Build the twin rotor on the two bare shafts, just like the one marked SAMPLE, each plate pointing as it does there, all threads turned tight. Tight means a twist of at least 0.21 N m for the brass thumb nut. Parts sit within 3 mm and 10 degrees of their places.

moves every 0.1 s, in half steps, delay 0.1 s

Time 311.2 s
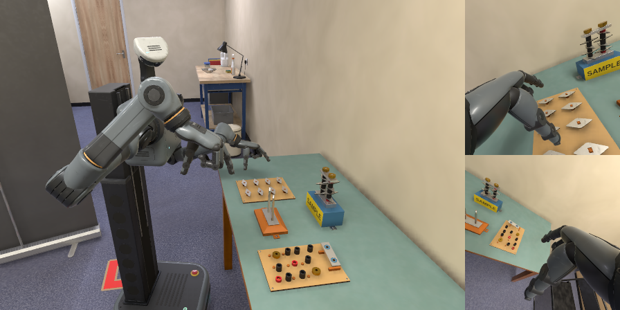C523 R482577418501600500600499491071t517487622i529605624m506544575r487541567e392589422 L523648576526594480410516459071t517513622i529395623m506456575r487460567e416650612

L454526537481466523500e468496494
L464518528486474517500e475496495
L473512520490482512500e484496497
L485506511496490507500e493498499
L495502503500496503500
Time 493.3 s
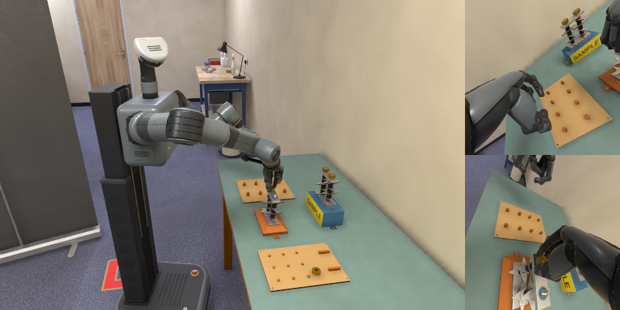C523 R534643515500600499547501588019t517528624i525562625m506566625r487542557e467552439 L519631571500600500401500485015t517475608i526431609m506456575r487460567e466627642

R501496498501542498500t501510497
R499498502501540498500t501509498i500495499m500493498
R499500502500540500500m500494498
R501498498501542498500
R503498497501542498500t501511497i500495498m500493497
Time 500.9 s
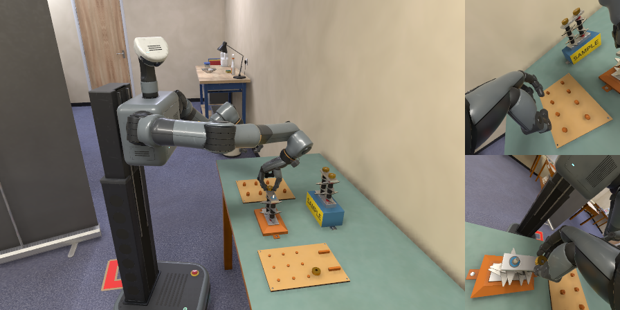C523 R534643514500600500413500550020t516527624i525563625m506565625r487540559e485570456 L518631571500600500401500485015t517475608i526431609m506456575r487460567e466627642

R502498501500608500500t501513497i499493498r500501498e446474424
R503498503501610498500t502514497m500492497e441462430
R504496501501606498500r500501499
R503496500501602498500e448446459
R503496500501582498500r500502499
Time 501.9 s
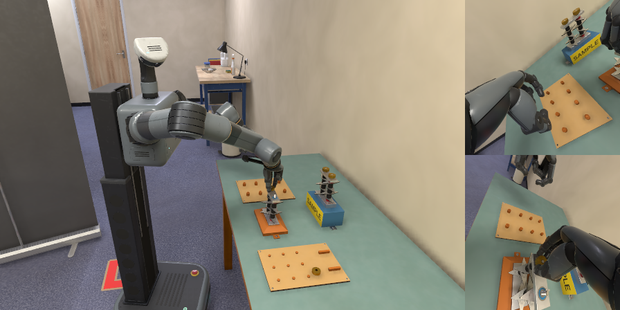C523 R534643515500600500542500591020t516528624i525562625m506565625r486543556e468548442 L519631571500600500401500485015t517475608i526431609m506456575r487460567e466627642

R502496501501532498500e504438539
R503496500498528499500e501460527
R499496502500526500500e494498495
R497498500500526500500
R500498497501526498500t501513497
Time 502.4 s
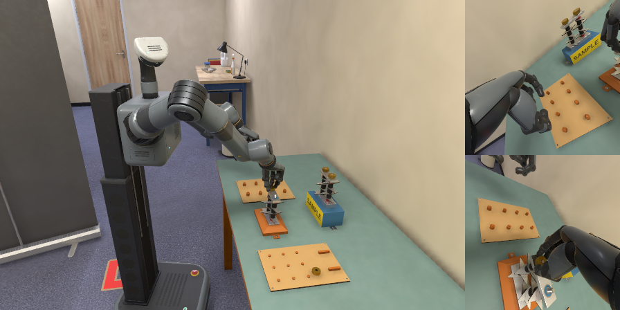C523 R534643515500600499565501576019t516528624i525562625m506565625r486543556e467543443 L519631571500600500401500485015t517475608i526431609m506456575r487460567e466627642

R501498496501526498500
R503498497500526500500t501511497i500495498m500493497
R503498497500524500500
R501500498500524500500t501509498m500494498
R500500497500528500500t501510498
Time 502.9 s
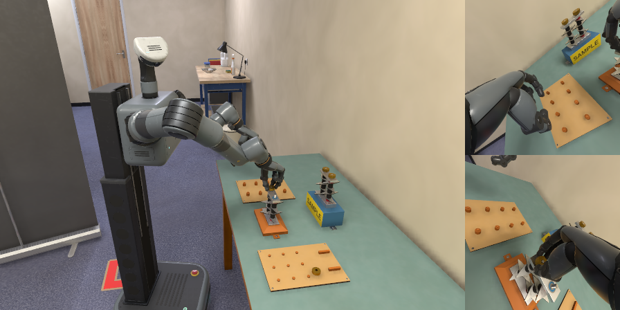C523 R534643515500600500581500558020t516528624i525562625m506565625r486543556e465552437 L518631571500600500401500485015t517475608i526431609m506456575r487460567e466627642

R500500497500554500500
R500500497500588500500
R501500498501606498500t500512497m500493497
R503500497500610497500t501514496i500494498e557514550
R501500498498610499500m500493497
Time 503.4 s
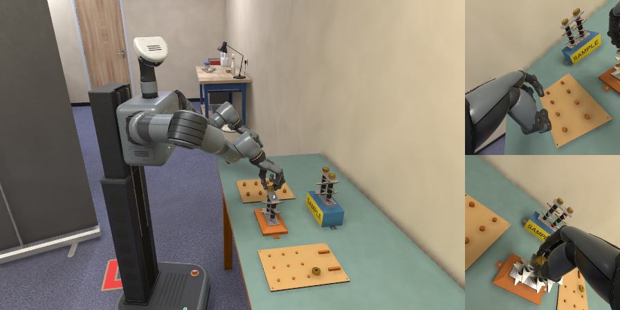C523 R534643515500600501600500491020t516527624i525562624m506565625r486543556e473558442 L518631571500600500401500485015t517475608i526431609m506456575r487460567e466626642

R500500497499610502500e563506575
R497500497499608502500
R497500497499606502500e548510576
R496500499499572502500
R496498499497528500500
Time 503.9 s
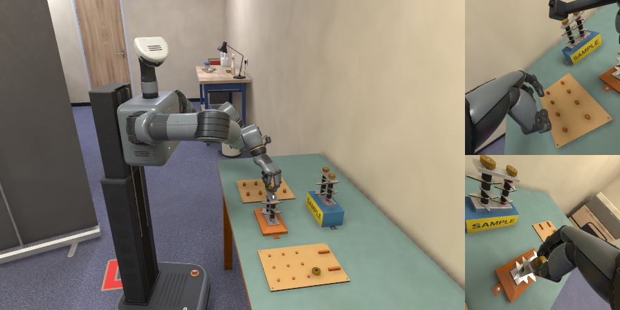C523 R535643514500600500547500412019t516527624i525561624m506565624r486543556e486561460 L519631571500600500401500485015t517475608i526431609m506456575r487460567e466627642

hold
R500498497500500500500
hold
R500498500
Rt501509498i500497499m500496498
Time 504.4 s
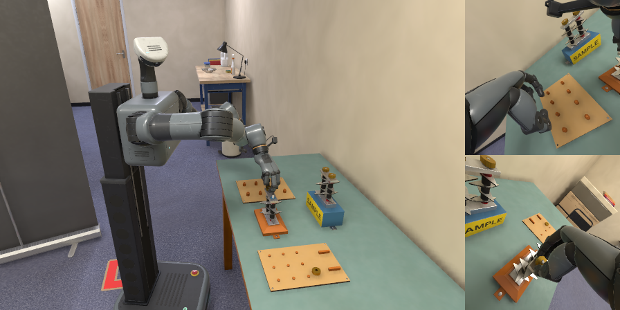C523 R534643514500600500542500409019t516527624i525561624m506565624r486543556e486561460 L518631571500600500401500485015t517475608i526431609m506456575r487460567e466627642

R498496499t500501500i500499500m500499500
Rt500499500i500501500m500501500
R498496499t500499500i500502500m500502500
R501486496t500499500i500502500m500502500
R503462487t500499500i500503500m500503500
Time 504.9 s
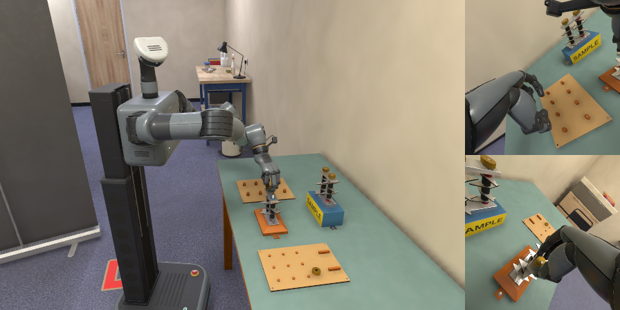C523 R534642514500600500542500409024t516524624i525563624m506566624r486543556e486561460 L518631571500600500401500485015t517475608i526431609m506456575r487460567e466627642

R511450468500496500500t500496499i501507500m500505500r500499503e478466474
R524464434500486500500t500497499r500498506
R532484407500478500500i500505500r500497506
R537500396500476500500t501500500r500498507
R538512394500474500500i500501500
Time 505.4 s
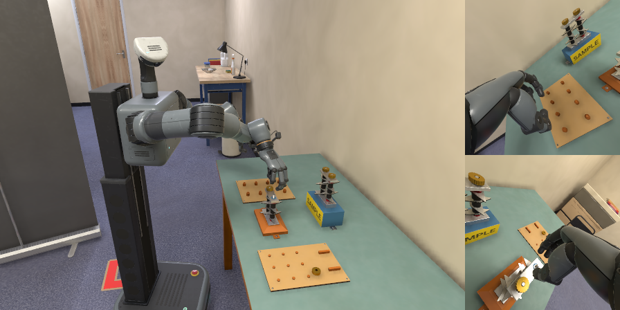C523 R540634501500600500550500413033t516521623i526570624m506571625r487541561e479556450 L518631571500600500401500485015t517475608i526431609m506456575r487460567e466627642

R536518397500474500500e451506446
R536522400500474500500t500501500r500500502e454506455
R535530402498474499500e461510463
R535538402498474499500e464514468
R533544403501472498500e470520473
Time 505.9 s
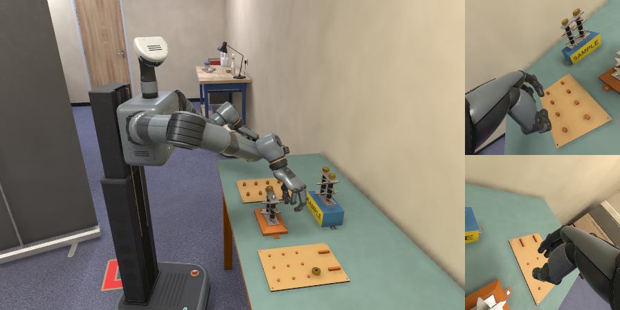C523 R551640471499600499572500430033t517522623i526571624m506572625r487540567e465559435 L518631571500600500401500485015t517475608i526431609m506456575r487460567e466627642

R534548406501472498500e478520479
R533554410498474499500
R532560415498474499500
R532564417501474498500
R527564426501476498500
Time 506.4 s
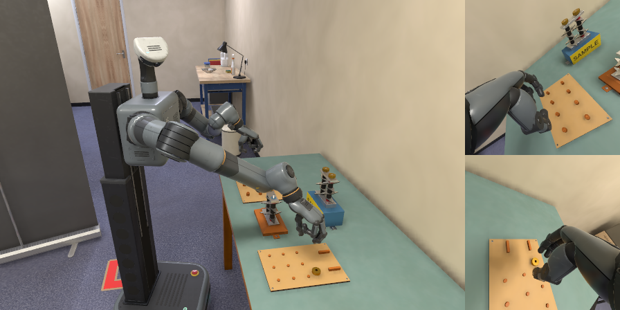C523 R561655446499600499587500451033t517522623i526571624m506572625r487540567e463566431 L518631571500600500401500485015t517475608i526431609m506456575r487460567e466627642

R519562448500480497500
R512550473500484497500
R505526491
hold
hold
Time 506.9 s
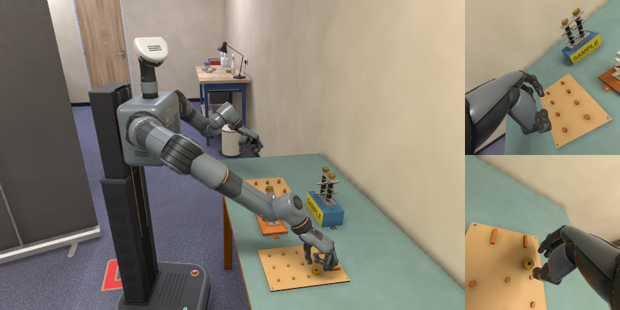C523 R565667437500600500593500464033t517522623i526571624m506572625r487540567e464572432 L519631571500600500401500485015t517475608i526431609m506456575r487460567e466627642

hold
R502514507t500497500i500503500m500503500
R504528511
R504532511t500498500m500502500
R502526507e512510507
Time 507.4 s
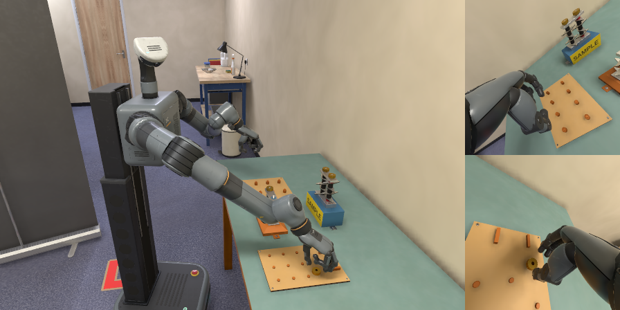C523 R566671438500600500593500463038t517520623i526574624m506574625r487540567e466576433 L518631571500600500401500485015t517475608i526431609m506456575r487460567e466627642

R500524503e512510507
R502520501
R497514500
hold
hold
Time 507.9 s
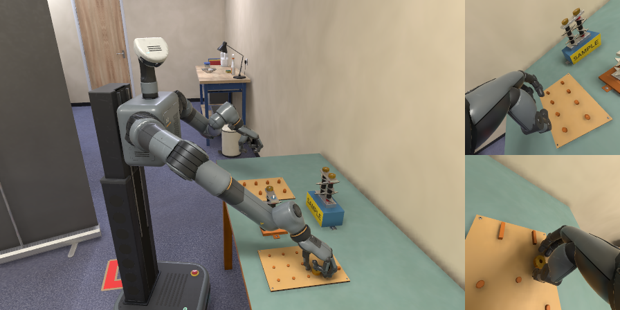C523 R566676439500600500593500464038t517520623i526574624m506574625r487540567e467578434 L519631571500600500401500485015t517475608i526431609m506456575r487460567e466627642

hold
hold
R501502498t500505500i500496500m500495500
hold
R502502501t500505500i500496500m500495500
Rt500504500i500496500m500495500
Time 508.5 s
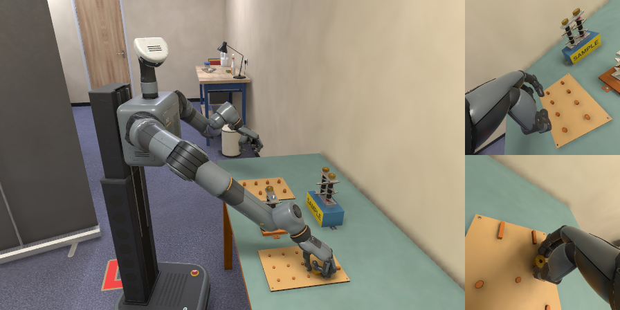C523 R566676439500600500593500463030t517524623i526570624m506569625r487540567e468578434 L518631571500600500401500485015t517475608i526431609m506456575r487460567e466627641

Rt500504500i500496500m500495500
Ri500496500m500495500
Rt500504500i500496500m500495500
Rt501500500i500501500m500499500
Rt501505499i500499500m500498499r500500499
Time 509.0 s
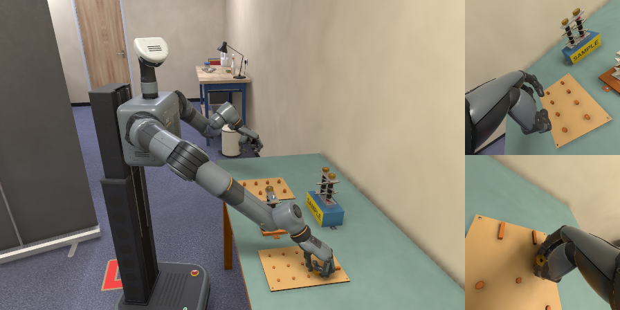C523 R566676439500600500593500463023t517526624i525566625m506564625r487540567e468578434 L518631571500600500401500485015t517475608i526431609m506456575r487460567e466627641

R497498500t501510497i500496499m500496498r500500497
R499484502t501513496i500494498m500494497
R500468500t500512497r500500497
R500452500i499493498m500493497r500500497
R499448502502500501500m500493498r500500497
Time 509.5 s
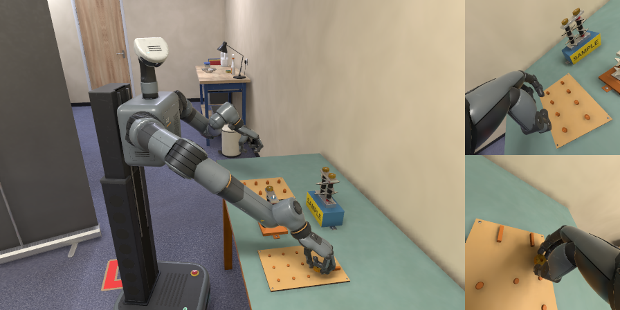C523 R566670439500600500593500464020t517528623i525566624m506564624r487540563e466574433 L519631571500600500401500485015t517475608i526431609m506456575r487460567e466627641

R500464500t500512497r500500497
Ri500494499m500494498r500500497
hold
Rr500501498
R499498502500498500500
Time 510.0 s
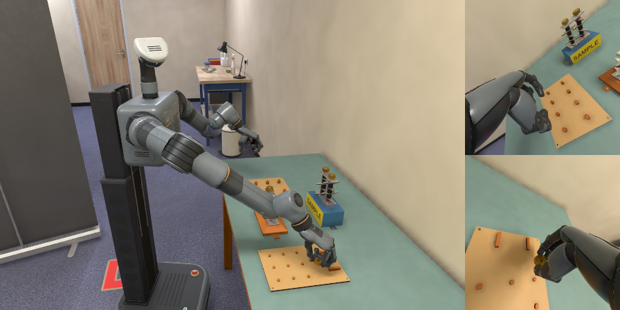C523 R566666439500600500593500463020t516528623i525565624m506564625r487540559e465572433 L519631571500600500401500485015t517475608i526431609m506456575r487460567e466627641

R496492507500488500500
R495486512500478500500t501512497r500501498
R493480515500470500500
R492478519500464500500e491468498
R491476521500462500500
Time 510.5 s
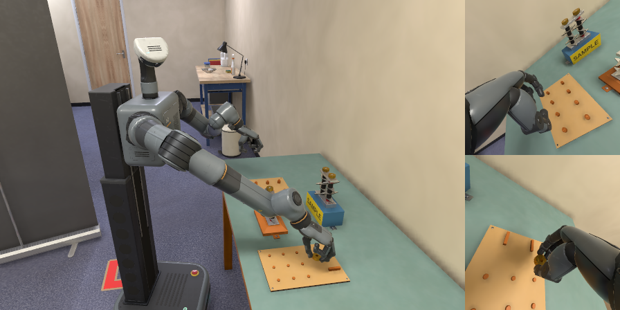C523 R564662442500600500599500485020t517528623i525565624m506564625r487542557e463567432 L518631571500600500401500485015t517475608i526431609m506456575r487460567e466627642

R492476522500460500500
R491476521500462500500e496474502
R491476521502462501500e493482499
R491478521502462501500e490490497
R491478521499462502500
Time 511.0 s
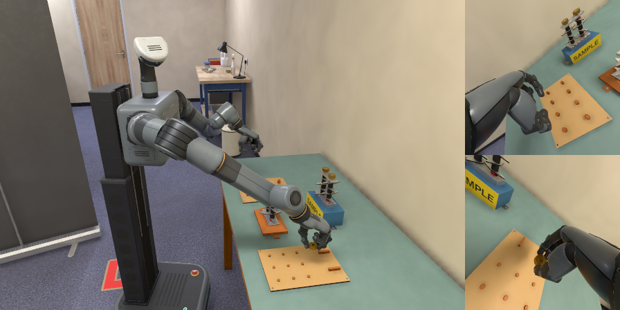C523 R562656447500600500598500521020t517528623i525565624m506564625r487542556e461561431 L518631571500600500401500485015t517475608i526431609m506456575r487460567e466627642

R488476521499460502500
R488476521502460501500
R488476521502460501500
R489476520499460502500
R491478521499462502500
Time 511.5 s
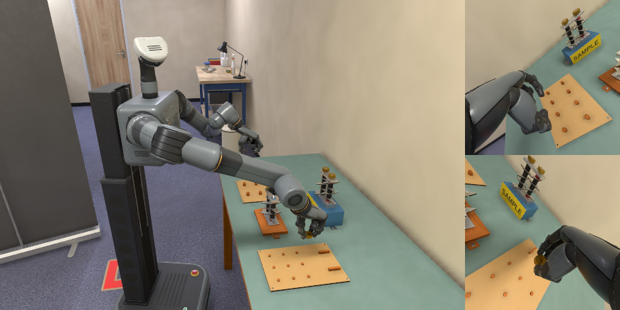C523 R559649453500600500583500555020t516528623i525565624m506564625r487542556e458564429 L518631571500600500401500485015t517475608i526431609m506456575r487460567e466627642

R489480522502462501500
R489480522502462501500
R489480522500462500500
R489480522500462500500
R489482522499462502500e518504510
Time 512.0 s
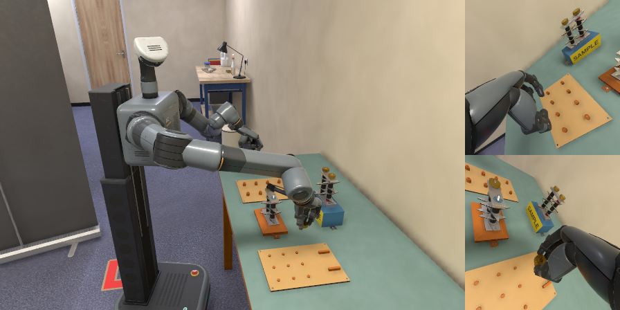C523 R556644459501600500558499581020t517528623i525565624m506564625r487542556e460568429 L518631571500600500401500485015t517475608i526431609m506456575r487460567e466627642

R488482524499460502500e517502511
R490482525502462501500e518502512
R488484527502462501500
R488484527500462500500
R487486525500462500500
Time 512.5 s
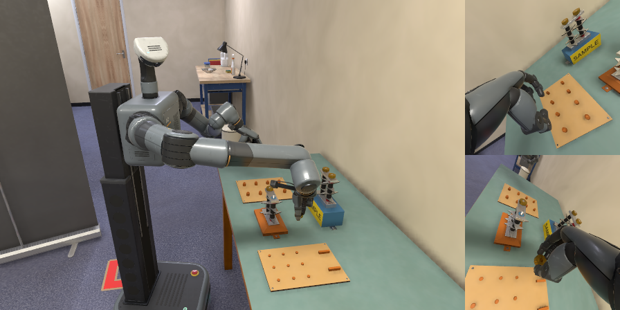C523 R553639466500600500525500597020t516528623i525565624m506564625r487542556e464568432 L518631571500600500401500485015t517475608i526431609m506456575r487460567e466627642

R487486525499462502500
R488488527499462502500
R487488528500462500500
R487490528502462501500e525498520
R487490528502462501500
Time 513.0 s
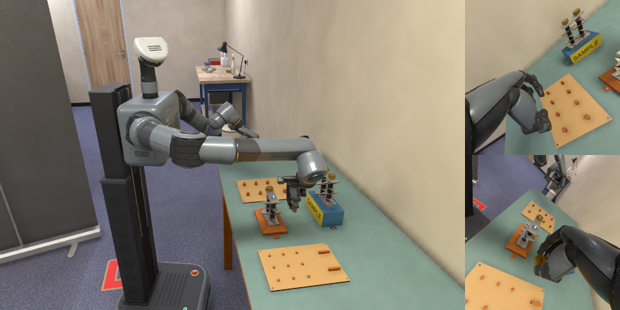C523 R549636473500600500488500599020t517528623i525565624m506564625r487542556e470569437 L518631571500600500401500485015t517475608i526431609m506456575r487460567e466627642

R487492528500462500500
R487494528499462502500
R487494531500462500500
R486496530500462500500
R486498530500462500500
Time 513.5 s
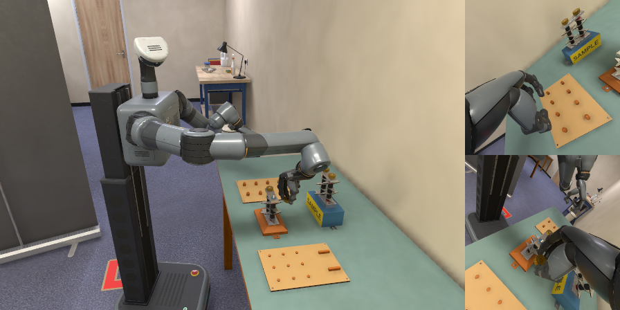C523 R545634481500600500453500588020t517528623i525565624m506564625r487542556e475570442 L519631571500600500401500485015t517475608i526431609m506456575r487460567e466627642

R487496528500464500500
R487498528499462502500e518494525
R486500530499462502500
R487502531500462500500
R487502531500462500500e516498524
